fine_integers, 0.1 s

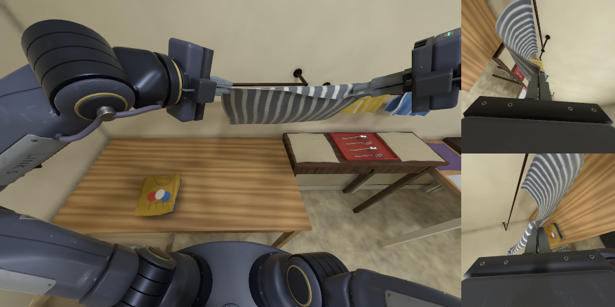R 372 -283 1436, 57 59 -57, -31 -48 -82, 2. L 367 12 1447, 71 -59 -38, 29 -25 93, 2. Base. Head 0 49. Camera 49 0 1597, 66 0 -75, 0 -100 0
37166,-28291,143640,-20992,7143,-4916,196,36738,1187,144671,18173,8471,5699,192,0,0,0,2,8512

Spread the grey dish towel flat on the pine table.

35131,-28319,145807,-20854,7527,-4717,0,34714,1241,146933,18293,8550,5634,20,25,-7,-1,-19,8506
